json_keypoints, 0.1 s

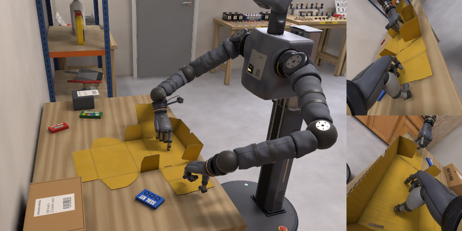R 537 14 17, 1 1 -100, 3 100 1, 52, tips 15 -1 125, 14 89 126, 7 43 71, -10 41 63, -21 39 57. L 527 331 21, 18 -10 -98, -30 94 -16, 28, tips 16 -17 107, 16 -77 107, 6 -44 74, -10 -40 66, -21 -39 59. Base. Camera 928 1199 778, -30 -84 -45, -95 32 4
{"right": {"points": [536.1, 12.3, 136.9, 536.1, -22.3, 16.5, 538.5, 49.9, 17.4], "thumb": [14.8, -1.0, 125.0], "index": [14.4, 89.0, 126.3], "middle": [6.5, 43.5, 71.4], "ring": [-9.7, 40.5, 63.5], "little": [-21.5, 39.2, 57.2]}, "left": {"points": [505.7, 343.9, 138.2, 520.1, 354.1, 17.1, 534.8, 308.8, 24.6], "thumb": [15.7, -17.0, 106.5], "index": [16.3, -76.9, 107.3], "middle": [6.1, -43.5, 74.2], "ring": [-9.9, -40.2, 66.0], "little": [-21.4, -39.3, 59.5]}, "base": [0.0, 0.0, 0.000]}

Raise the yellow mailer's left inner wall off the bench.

{"right": {"points": [537.5, 9.3, 118.0, 536.1, -29.8, -2.1, 538.9, 48.8, -1.9], "thumb": [15.3, -3.0, 124.4], "index": [15.5, 98.7, 124.9], "middle": [6.5, 43.4, 74.5], "ring": [-9.8, 40.6, 66.1], "little": [-21.4, 39.3, 59.6]}, "left": {"points": [508.7, 343.6, 136.0, 522.5, 353.8, 14.9, 537.2, 308.5, 22.3], "thumb": [16.2, -15.8, 106.2], "middle": [6.3, -43.7, 73.9], "ring": [-9.9, -40.2, 65.7], "little": [-21.4, -38.7, 59.0]}}
